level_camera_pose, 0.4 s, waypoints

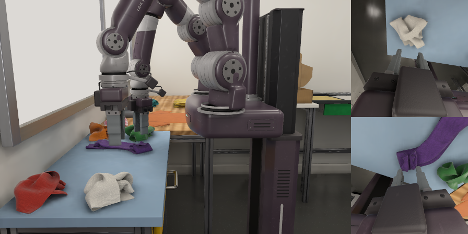R -131 253 1063, -1 100 4, -60 -4 80, 36. L -143 184 693, 0 100 0, 0 0 100, 42. Base. Camera 1136, 0 19 98, 100 1 0
R467563516499600504440496580036 L464546423500600500500500600042 B500500500

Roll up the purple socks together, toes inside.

R471572510469587539444450567036
